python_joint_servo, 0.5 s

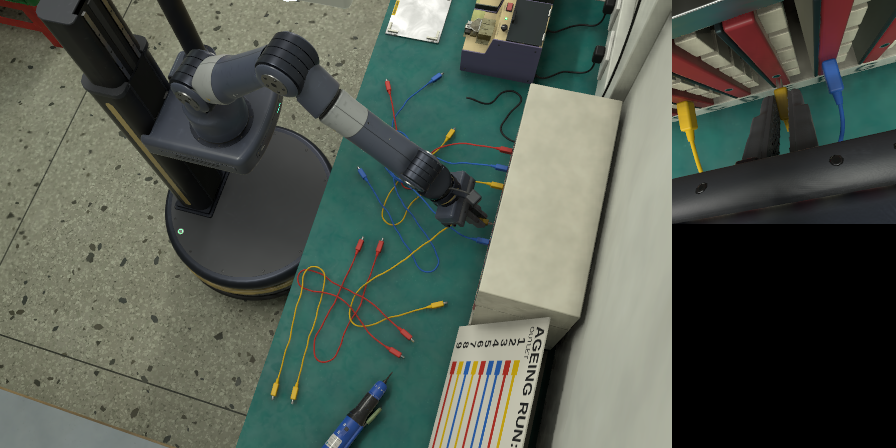R joints 12 55 66 18 23 -26, 737 -114 830, 61 -1 -79, 0 -100 1, 11. Torso joints 418. Base. Camera 754 -694 2248, -21 32 -92, 95 30 -11
arm.servo_j([0.205, 0.956, 1.158, 0.310, 0.400, -0.452])
arm.gripper.move(0.011)
torso.move(0.418)
base.move(0.000, 0.000, 0.000)

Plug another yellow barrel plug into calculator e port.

arm.servo_j([0.198, 0.999, 1.072, 0.273, 0.440, -0.407])
arm.gripper.move(0.000)
